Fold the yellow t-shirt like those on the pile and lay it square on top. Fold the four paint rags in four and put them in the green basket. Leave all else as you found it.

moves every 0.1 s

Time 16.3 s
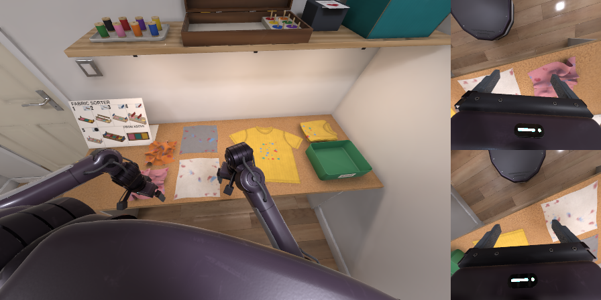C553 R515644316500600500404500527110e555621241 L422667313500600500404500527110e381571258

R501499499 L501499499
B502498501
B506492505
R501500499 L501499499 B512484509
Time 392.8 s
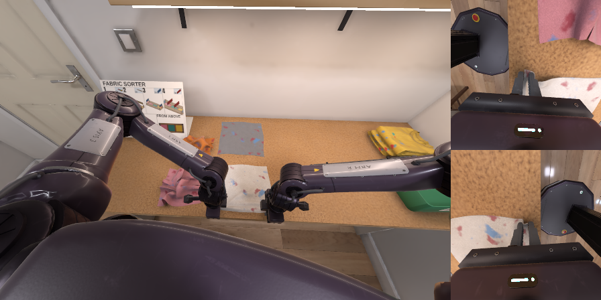C553 R549664295500600505494505400010e609552282 L496664299501600505507495600010e438561328

R501503504500500500495 L499503505501500500495
R502503504501500499495 L498503504501500501495
R502503504501501499495 L498503504
R502503504500501500495 L499504505
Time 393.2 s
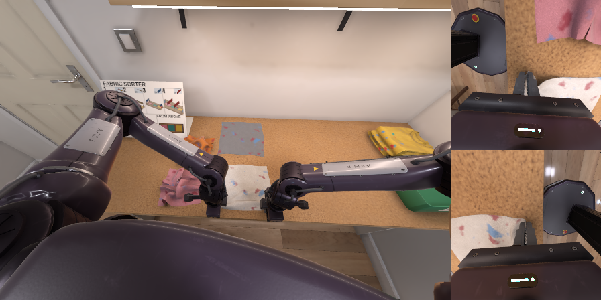C553 R549664296500600506494506400002e609552283 L496663301500600506507494600002e438560328

R502503503 L499505502
L500503502
R501503502
hold
hold
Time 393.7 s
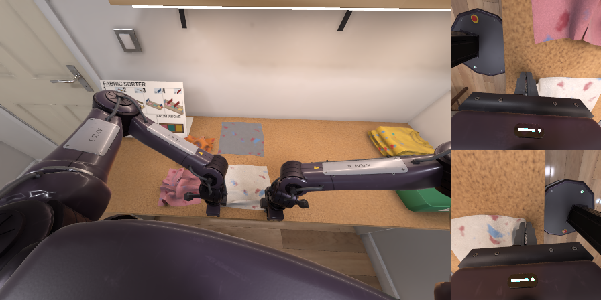C553 R549664296500600505493505400002e609552282 L495664301500600505507495600002e438560328

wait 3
R501501502 L500501502500499500500
R501498502 L500498502
R501493501499500500500 L500493502499500500500e499492501
R500487499 L500487500
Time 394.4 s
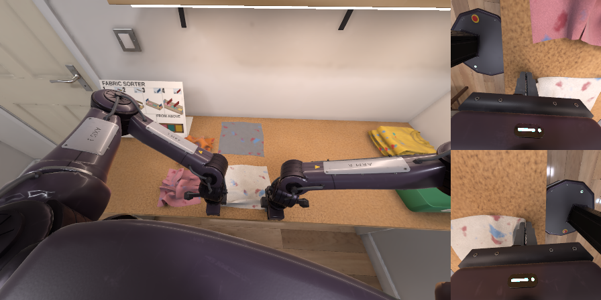C553 R549662296500600504493504400002e609551281 L495662301500600504507496600002e437559327

R499482498498500500500 L499482498498500500500
R499479499497500500500 L499479498497500500500
R500477502497500499500 L500477502497500500500
R500476505497500500500 L501475505498500500500
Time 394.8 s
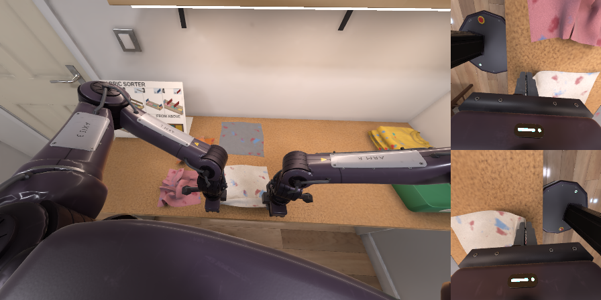C553 R549654297500600501494501400002e610546281 L495654301500600500507500600002e434553328

R500475511 L500475511498500501500
R501476517498500500500e497483501 L501476516498500501500
R502481520 L502481519498500500500
R502486521498500500500 L501487520498500500500e495489498
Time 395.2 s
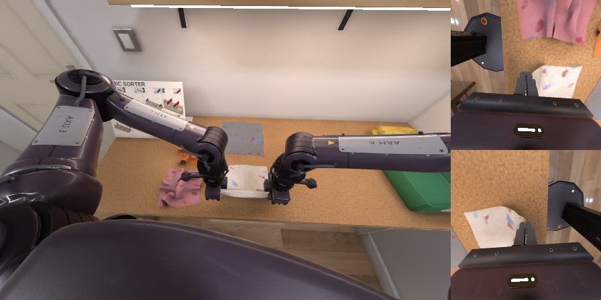C553 R550643304500600498493498400002e610539281 L496643308500600497507503600002e430547327

R502492522498500500500 L501492521498500500500e496490499
R502496523498500500500 L502496522498500500500
R501498523498500500500 L502498522498500500500
R502499521498500500500 L501499520498500500500
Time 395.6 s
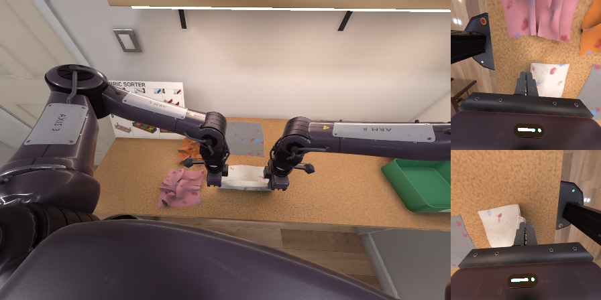C553 R550642313499600494493494400002e606538283 L497642317500600494507506600002e429545326

R502499518498500500500 L501499518498500500500
R501499514 L501499514
R501499509 L501499508
R501500504 L500499504
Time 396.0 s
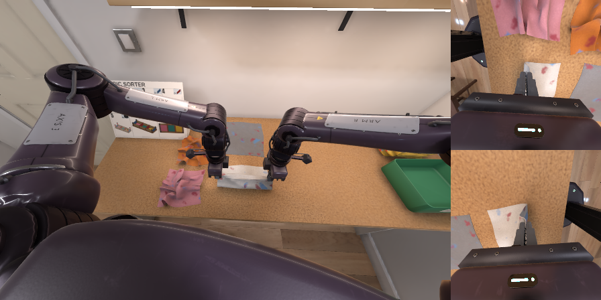C553 R551641321499600492493492401002e603538285 L497641324500600492507508599002e430544326

R501500501 L500500502
L500500500
hold
hold
R500499499499500500500
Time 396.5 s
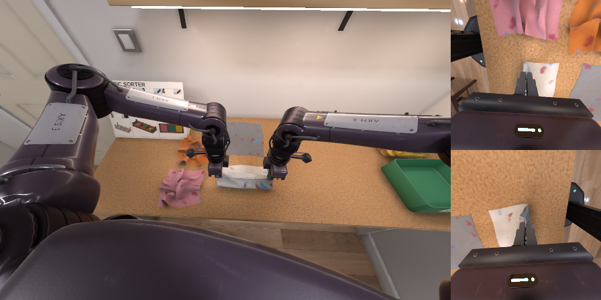C553 R551641322499600492493492401002e603538285 L497642325500600492507508599002e430544326

hold
hold
R500500498
hold
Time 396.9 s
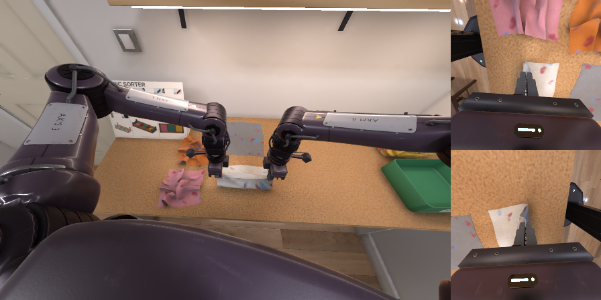C553 R551641322499600491494491401002e603538286 L497642325500600492507508599002e430544326

R500500500 L500500500499500500500
R500501502 L500501502
R500503505499500500500 L500502505
R501504508 L500503507499500501500
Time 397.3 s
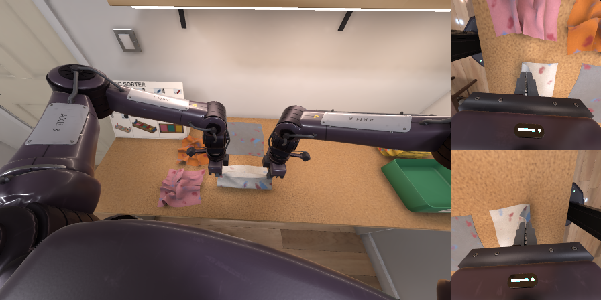C553 R551642324499600490494490401002e602539286 L497642327500600491507509599002e430545326

R501505511498500500500 L500506510498500501500
R501507513498500500500 L500508512498500500500
R501510515498500500500 L500510513497500500500
R501512515497500500500 L500511513497500500500
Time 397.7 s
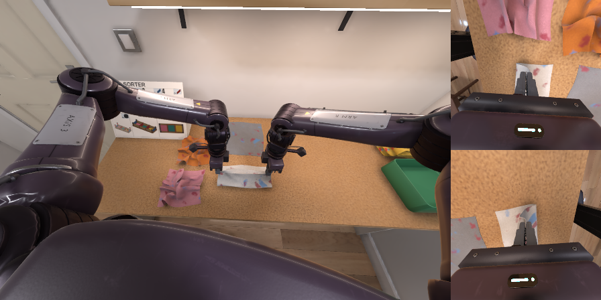C553 R552646330499599487494487401002e597542290 L498646333499599486507514599002e433547327

R501513515497500500500 L501512513498500500500
R501513513498500500500 L500514512498500500500
R501514512498500500500 L500515510498500500500
R501515511498500500500 L500515509498500500500
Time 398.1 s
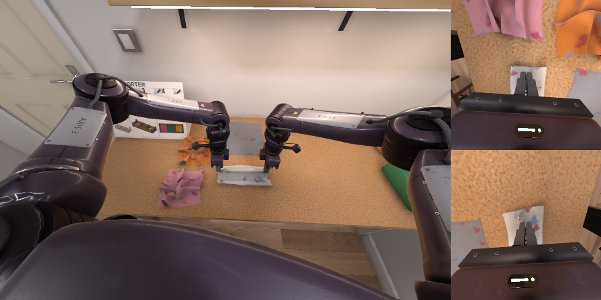C553 R552653336499598482494482402002e590547293 L498653338499598483507518598002e436550328

R501515509498500500500 L500515508498500500500
R501515507 L500514507498500500500e513505502
R501512505499500500500 L500512504
R501509503 L500509503
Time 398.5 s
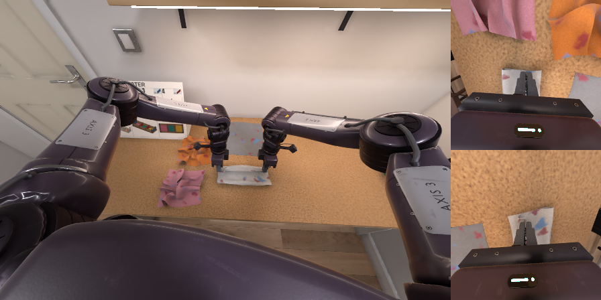C553 R552659340498598480494480402002e583552296 L498659341499598480507520598002e440553328

R501506502 L500506501499499500500
R500504500 L500503500
L500501499
hold
hold
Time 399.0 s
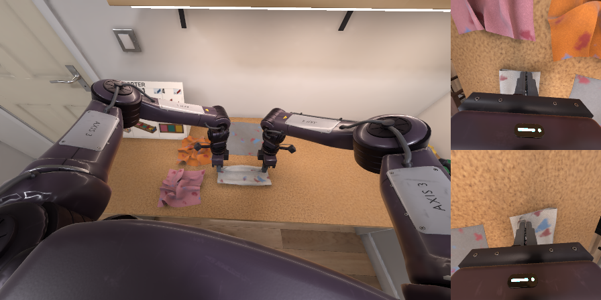C553 R552661340498598480494480402002e581553296 L498661342499598479506521598002e441554328

hold
hold
R501500498
hold
R501499498
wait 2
R501498498 L499497498
R501496498 L499495498501501501500
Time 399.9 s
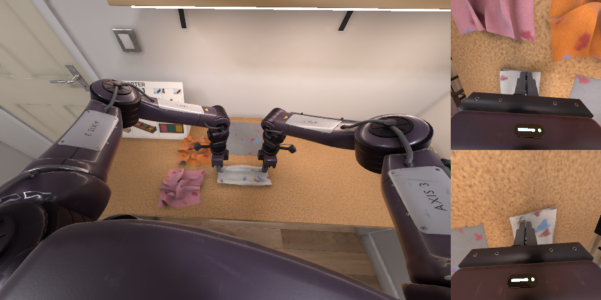C553 R553660340498598480494480402002e582553296 L498660341499598479506521598002e441554328

R501492497 L500493498
R500488495501500500500 L500490496502500500500
R500485493502500499500e508488498 L500486495
R501483492503500499500e511485497 L500484493503500500500e494492498
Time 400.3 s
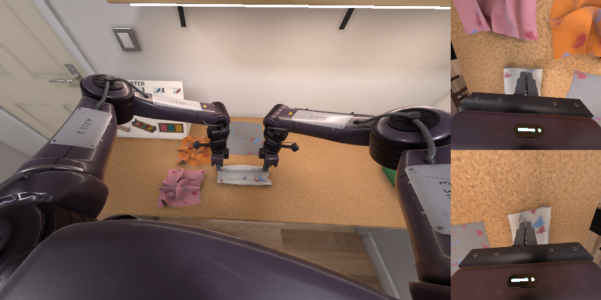C553 R552655339499598482493482402002e585548295 L498655340499598481506519598002e439551328

R500481490503500500500 L499483491503500500500
R500481488504500500500 L500482489503500500500
R500483485504500500500 L499484486504500500500
R500483484503500500500 L499483485504500500500
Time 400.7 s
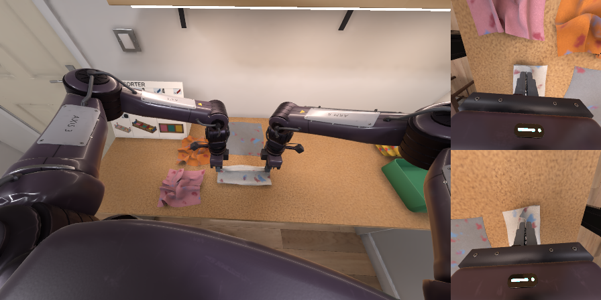C553 R552647334499599488493488401002e594543291 L498648335499599488507512599002e434547327

R499484481503500500500 L499484481504500500500
R499486479504500499500 L499485479504500500500
R499489478504500499500 L499488478504500500500
R500493478504500500500 L499493477504500500500
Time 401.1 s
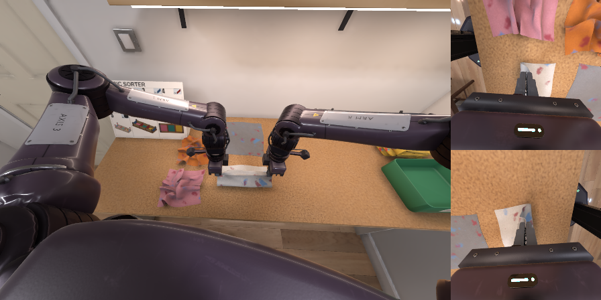C553 R552642325500600494493494400002e601539287 L497642326500600494507506600002e430545326

R500497479504500500500 L499498477504500500500
R499500480505500500500e510497492 L500501478505500500500e502499501
R499501482505500500500 L499503480505500500500
R500502483504500499500 L499503481504500500500
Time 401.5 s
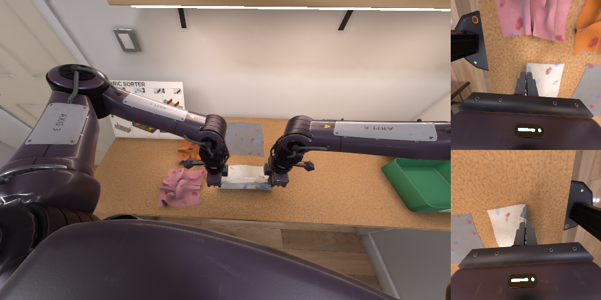C553 R551642317500600502493502400002e607538282 L497643318500600502506498600002e430545326

R500503486503500499500 L499504484503500500500
R500503489502500500500 L499504487502500500500
R500502493502500500500 L499503491502500500500
R500501495 L500502495
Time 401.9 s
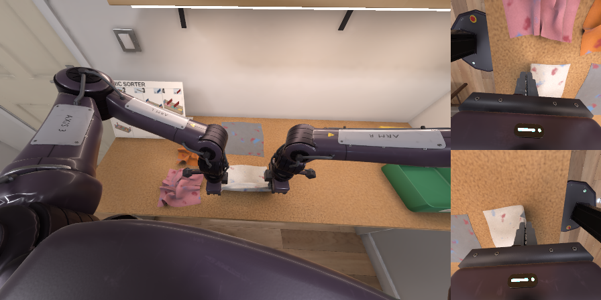C553 R551643313500600505493505400002e609538281 L496645313500600505506495600002e431546327

L500501497
R500500499
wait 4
R500499500 L499500500
R500499503499500500500 L500500502499500500500
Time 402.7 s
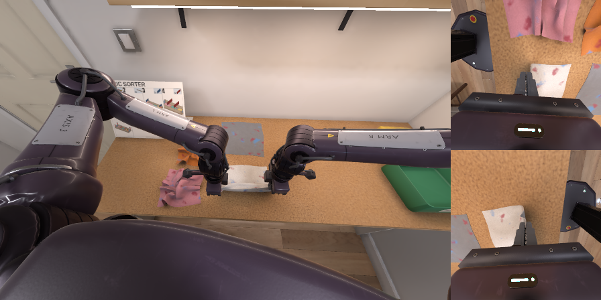C553 R551643313500600505493505400002e609539281 L496645313500600505506495600002e432547327

R501500506497500500500 L500500505497500500500
R500500508496500500500 L500500509496500500500
R500500512494500500500 L500501512494500500500
R500501515493500501500 L500502513493500501500
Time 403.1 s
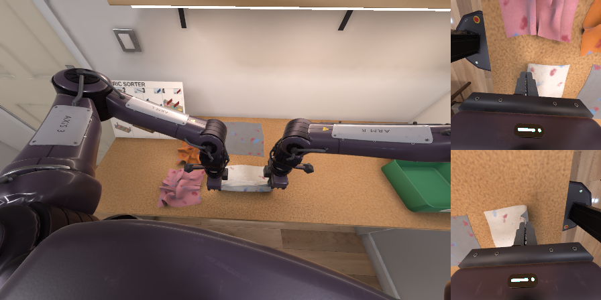C553 R551643316500600500493500400002e606539283 L497645316500600500506500600002e430547327

R501503516492500501500 L501503514492500501500
R502504516492500500500 L501504515492500500500
R501506516492500500500 L501507515492500500500
R500509515493500500500 L500510514493500501500
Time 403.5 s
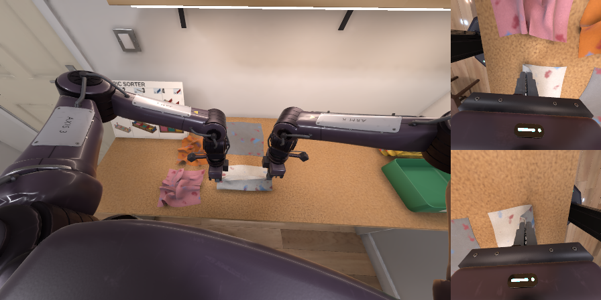C553 R552645325499599486493486401002e599541288 L497648324499599486506514599002e431548327

R501512514493500500500 L500511512493500501500
R501514513494500500500 L501512511493500500500e512505502
R501515511495500500500 L501513509494500500500e514505503
R501515509495500500500 L500512507496500501500
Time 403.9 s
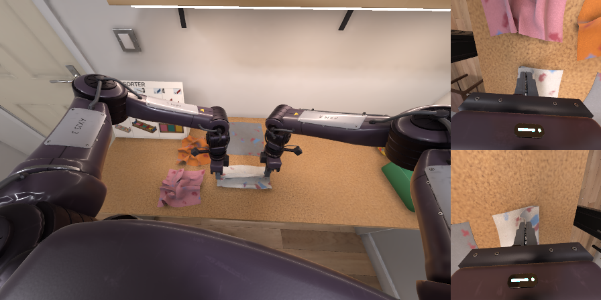C553 R552652331498597476493476403002e589547293 L498654329498597475506525597002e436551328

R501515507496500500500 L500512505497500500500
R501514506497500500500 L500511503497500500500
R501512504498500500500 L500509502498500500500
R501509502499500500500 L500507501498500500500
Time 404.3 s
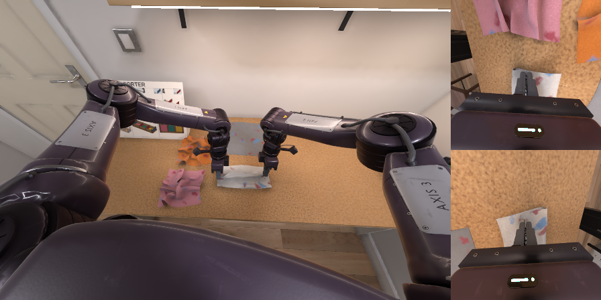C553 R552659334498595470494470405002e581552296 L498659331498596471506529595002e439554328

R501506501499500500500 L500504500
R501504500 L500502500
hold
hold
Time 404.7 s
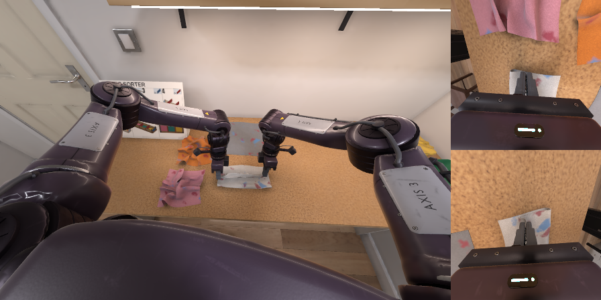C553 R552661335498595469494469405002e579554297 L498661332498595470506530595002e440555328

hold
R500499498500500500505 L500499499500500501505
R500499499501500500500
R501500499502500500513 L500500499502500500513
R501500500504500500500 L500500500504500499500
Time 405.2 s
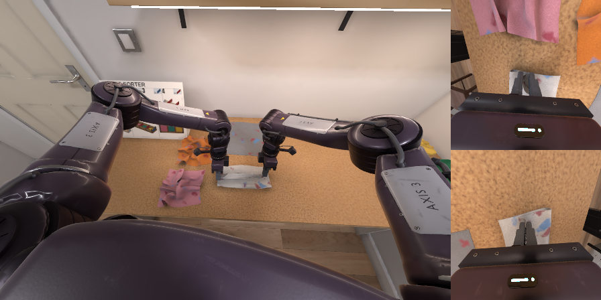C553 R552661335498596471494471405002e580554296 L498661332498596471506530595015e440555328

R500500501506500500525 L501499501506500499511
R500500501508500499500 L501499503509500500500
R501500503510500499507 L501500504510500500506
R501499504510500500500 L500500504510500499500
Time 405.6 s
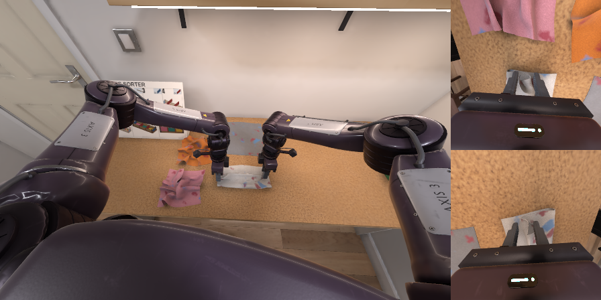C553 R552661336499598482493482402031e586552295 L498661333499598482506518598032e438554328

R500500504510500500500 L500500504510500499500
R500500503508500500500e508496497 L500500503508500500500
R500499502506500500500 L500500502506500500500
R501499502504500500500 L500500502504500500500
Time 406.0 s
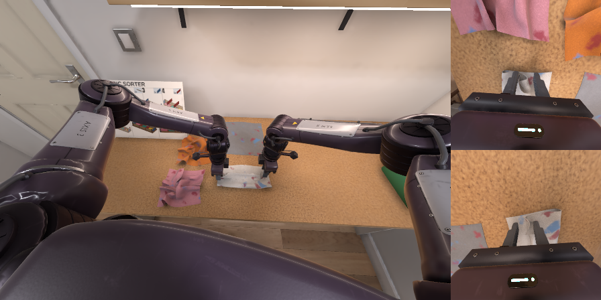C553 R552661338499600495493494400031e591550293 L498661335500600494506506600032e436553328

R500500500502500500503
L501500499501500500500
hold
hold
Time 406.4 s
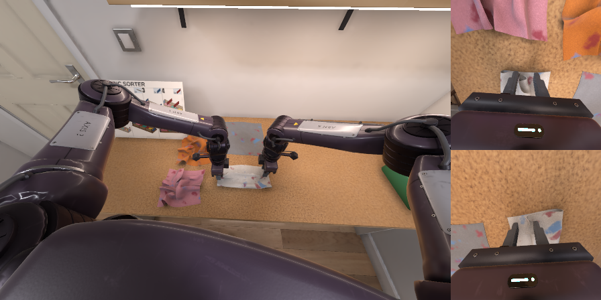C553 R552661339499600496493496400031e592550292 L498661336500600497506504600032e436553328

L500499499
hold
hold
R500500500501500500500 L500499500501500500500
R499500501502500500500 L501500501502500500500
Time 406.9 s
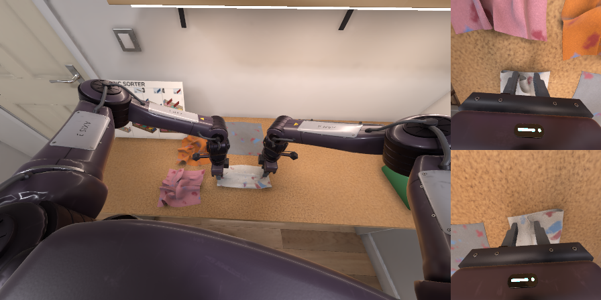C553 R552661339499600497493497400034e592550292 L498661336500600497506503600032e436553327

R498500502503500499500 L503500503503500500500
R497500504505500499500 L504500505504500500500
R496501506506500500500 L504501507506500499500e505499501
R496501509507500500500 L504501509507500499500e505499501
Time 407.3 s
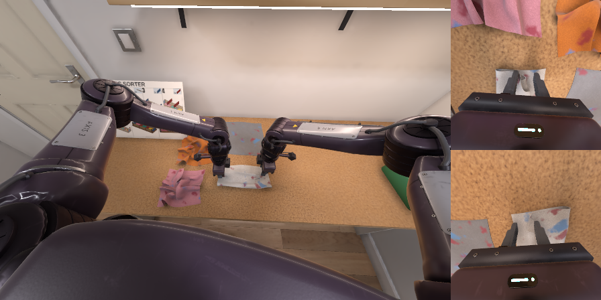C553 R551662342500600505493505400034e592550292 L500662339500600505506495600032e437553328

R498500510 L503500512e506500501
R499500510502500500500 L503500514502500500500e506501501
R500500511 L502501514e506501501
R500501511501500500500 L501501514e506501501
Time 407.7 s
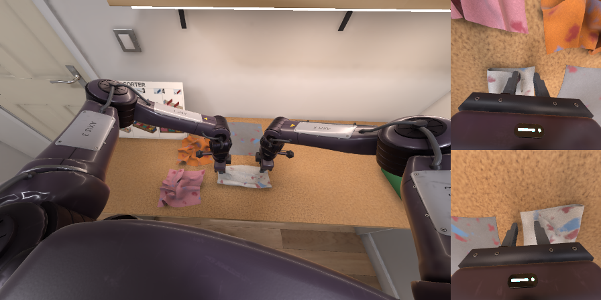C553 R550663347500600508493508401034e590551293 L501663345501600508506492600032e439554328

R500499511 L501499514501500500500e506501501
R500499511501500500500 L501499515e506501501
R501499512 L501499516501500500500e507501501
R502500513 L501499517e507500501
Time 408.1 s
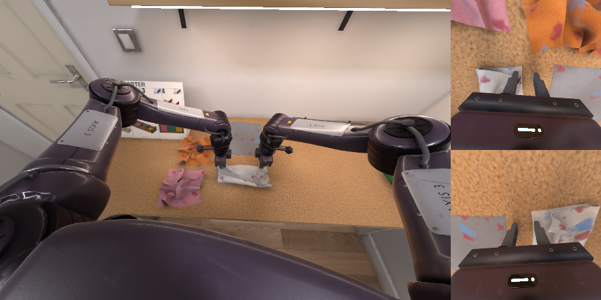C553 R551663352500600509493509401034e587552294 L501662352500600508506492599032e441553328

R502499513 L501499516
R502499512 L500499515
R501498508500500500500 L500498512
R501498504 L500498507499500500500
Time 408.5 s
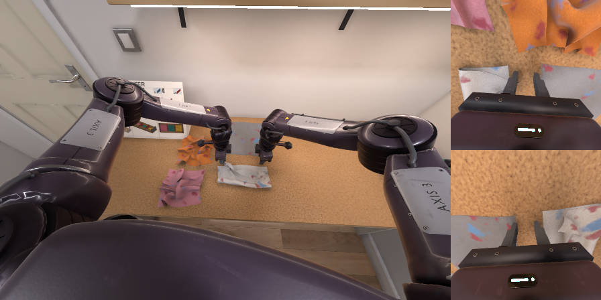C553 R551662357500600508493508401034e583553295 L502662359501600508506492599032e443553328

R502494502499500500500 L499494502
R502489500498500500500 L499489501499500500500
R500485499498500500500 L500486501498500500500
R501484499498500500500 L499485500498500500500
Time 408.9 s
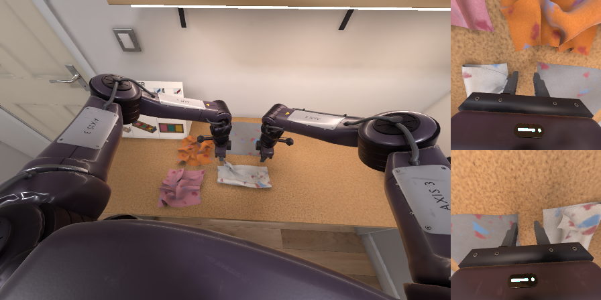C553 R552657358500600506493506400034e582551296 L501657360501600506506494600032e442551329

R501486499 L499486499498500500500
R501488499499500500500 L500487499
R501492498 L500491499
R500494499499500500500 L500495499
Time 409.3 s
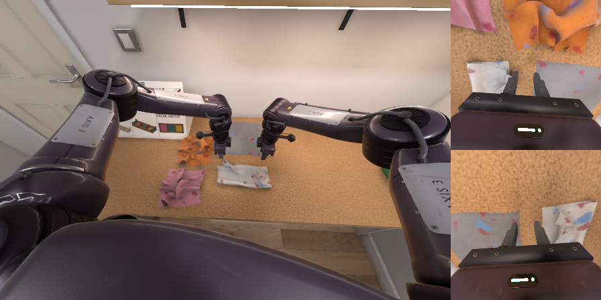C553 R552653358500600504493504400034e583549296 L501653360501600504506496600032e441549329

L500497499499500501500
hold
L500499499500500500500
hold
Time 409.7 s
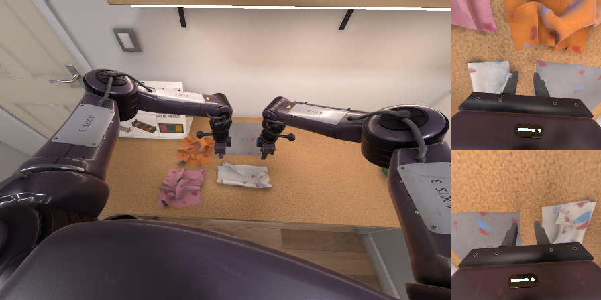C553 R552653358500600503493503400034e582548296 L501653360500600503507497600032e442548329

R501499498
hold
hold
hold
hold
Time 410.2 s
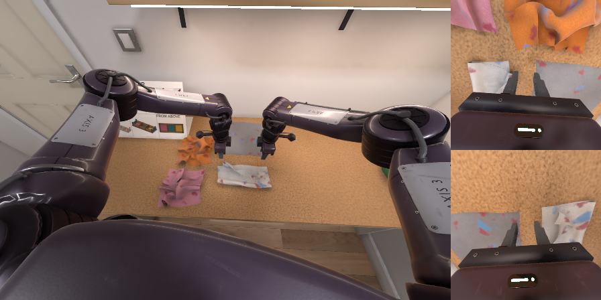C553 R552653358500600503493503400034e582548296 L501653360500600503506497600032e442548329

R500499496 L500499498
R499499493499500500497 L501499497
R498499489 L501499495
R497499486498500500500 L501500493499500500503
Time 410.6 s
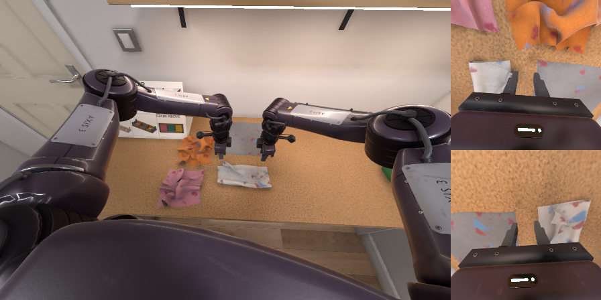C553 R551653355500600502493502400034e583548296 L501653359500600503506497600032e442548329

R497500482496500501500 L501500492
R496500479495500501497 L501500491499500500500
R496501477495500500500e500498501 L501500491499500500500
R495501477495500500500 L502501492498500500500
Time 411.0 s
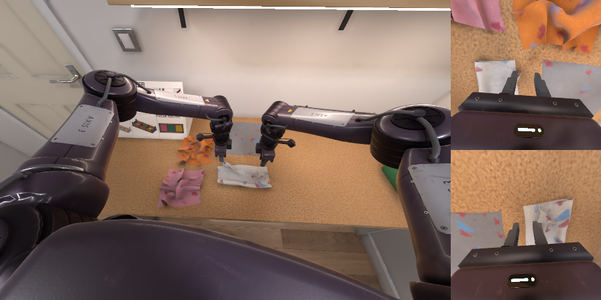C553 R549653347500600495493495400028e585547295 L502653356500600501506499600035e441549329

R496503479495500500500 L501502493497500500500
R497505483495500500500 L501503494497500500500
R499508487496500500500 L501505496496500501500
R499509490497500501500 L501506497496500501500
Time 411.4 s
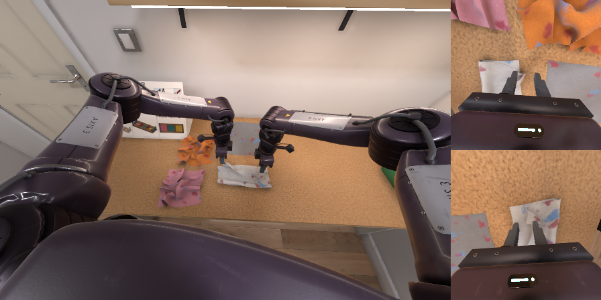C553 R548656340499599488493488401028e586549295 L502655354499600495506505600035e443550329

R499507493497500501500 L500505498497500500500
R500504496
L499500499
R500500499
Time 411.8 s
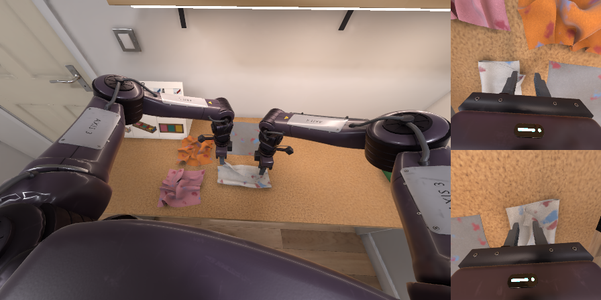C553 R548658339499599486493486401028e585550295 L502656354500600493506507600035e444552329

hold
hold
R500500498 L501501499
R500502498 L501502498
R500504499 L500504497
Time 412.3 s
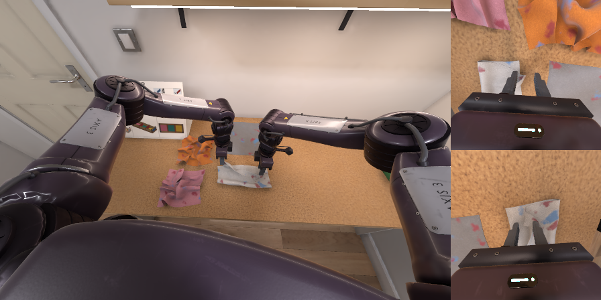C553 R548659339499599486493486401028e585551295 L502657354500600493506507600035e444552329

R500505499 L500506497
R500506499 L501507498
R500506499 L501506498
R500504498 L501504498e507500501
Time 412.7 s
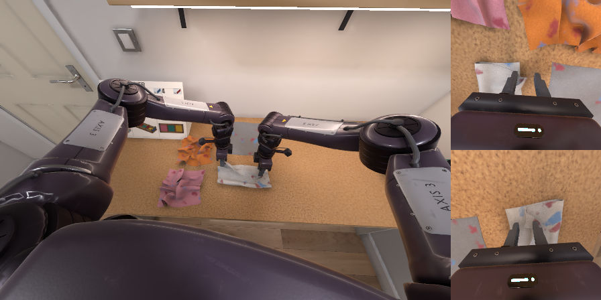C553 R548662339499599486494486401028e584553295 L502660353500600493506507600035e445554329

R500502498 L501502498e508500502
hold
L500500499500500500500
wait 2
R500500499500500500495 L500499499500500500495
